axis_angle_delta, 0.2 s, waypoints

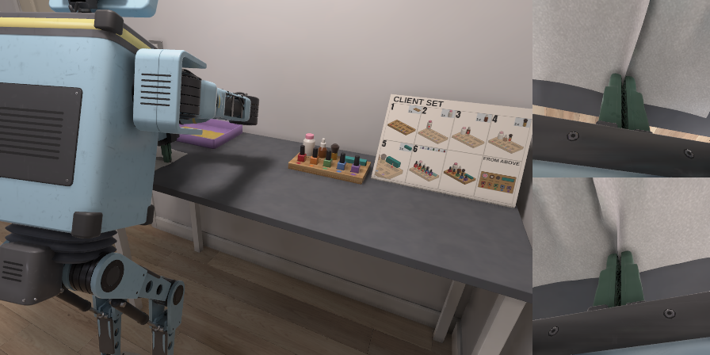R 379 -8 814, 0 1 -100, 98 -22 0, 3. L 425 200 814, 0 0 -100, -97 22 0, 3. Base. Camera -645 -627 1314, 87 20 -45, 23 -97 1

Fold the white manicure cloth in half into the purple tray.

right position: -0.1 0.0 -0.1; rotation: -0.44 0.90 -0.01 0.4; gripper: 0.5
left position: 0.0 0.0 0.0; rotation: 0.17 -0.97 0.18 0.1; gripper: 0.5
base: 0.0 0.0 0.0
